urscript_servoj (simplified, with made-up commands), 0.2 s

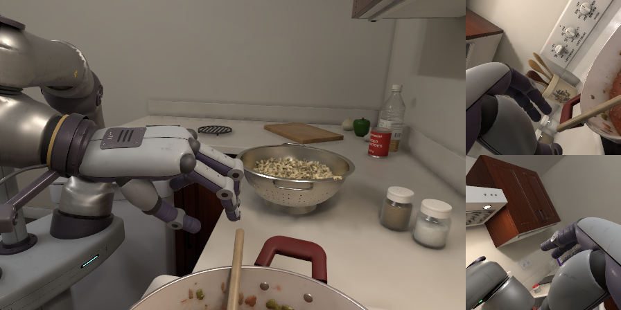R joints -77 -19 139 82 -104 -20, 301 -215 313, 97 13 -21, 22 -86 46, 106, tips 16 -12 136, 28 115 137, 5 116 138, -18 116 134. L joints -49 60 41 95 -89 -117, 590 -68 170, 33 55 -77, -82 -24 -52, 40, tips 16 -23 137, 25 -80 138, 5 -80 138, -11 -30 88. Camera 763 -342 342, -45 85 -29, 88 47 2
right: servoj([-1.3422, -0.3231, 2.4302, 1.4247, -1.8160, -0.3486])
right: rq_move(0)
right: set_thumb([0.016, -0.012, 0.136])
right: set_index([0.028, 0.115, 0.137])
right: set_middle([0.005, 0.116, 0.138])
right: set_ring([-0.018, 0.116, 0.134])
left: servoj([-0.8611, 1.0511, 0.7187, 1.6568, -1.5559, -2.0467])
left: rq_move(159)
left: set_thumb([0.016, -0.023, 0.137])
left: set_index([0.025, -0.080, 0.138])
left: set_middle([0.005, -0.080, 0.138])
left: set_ring([-0.011, -0.030, 0.088])

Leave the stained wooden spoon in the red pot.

right: servoj([-1.3431, -0.3225, 2.4300, 1.4250, -1.8168, -0.3486])
left: servoj([-0.8833, 1.0088, 0.6878, 1.6690, -1.5750, -2.0983])
left: rq_move(160)
left: set_thumb([0.016, -0.024, 0.137])
left: set_middle([0.005, -0.079, 0.138])
left: set_ring([-0.011, -0.031, 0.088])
